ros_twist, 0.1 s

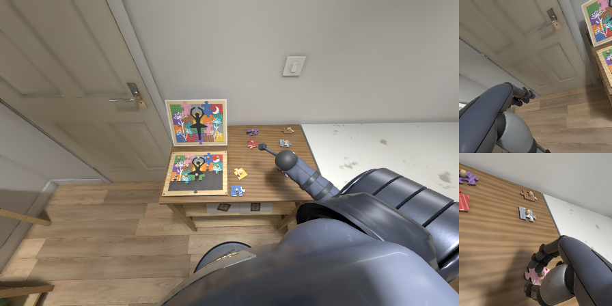R 353 -419 61, 1 0 -100, 42 -91 0, 21, tips 15 29 124, 23 65 125, 6 65 125, -10 40 66, -21 39 59. L 350 355 386, 0 0 -100, -100 0 0, 96, tips 15 12 123, 21 -106 124, 4 -106 125, -13 -107 122, -28 -104 102. Base. Head -26 54. Camera 115 -32 698, 53 -26 -81, -44 -90 0

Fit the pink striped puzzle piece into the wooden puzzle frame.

right_twist: {linear: {x: -0.047, y: -0.118, z: -0.044}, angular: {x: 0.01, y: -0.03, z: -0.16}}
right_gripper: {position: 0.021}
right_thumb: {thumb_x: 0.000, thumb_y: 0.000, thumb_z: 0.000}
right_index: {index_x: 0.000, index_y: 0.000, index_z: 0.000}
right_middle: {middle_x: 0.000, middle_y: 0.000, middle_z: 0.000}
right_ring: {ring_x: 0.000, ring_y: 0.000, ring_z: 0.000}
right_little: {little_x: 0.000, little_y: 0.000, little_z: 0.000}
left_twist: {linear: {x: 0.000, y: 0.000, z: 0.000}, angular: {x: 0.00, y: 0.00, z: 0.00}}
left_gripper: {position: 0.096}
left_thumb: {thumb_x: 0.000, thumb_y: 0.000, thumb_z: 0.000}
left_index: {index_x: 0.000, index_y: 0.000, index_z: 0.000}
left_middle: {middle_x: 0.000, middle_y: 0.000, middle_z: 0.000}
left_ring: {ring_x: 0.000, ring_y: 0.000, ring_z: 0.000}
left_little: {little_x: 0.000, little_y: 0.000, little_z: 0.000}
cmd_vel: {linear: {x: 0.000, y: 0.000}, angular: {z: 0.00}}
head: {pan: 0.00, tilt: 0.00}
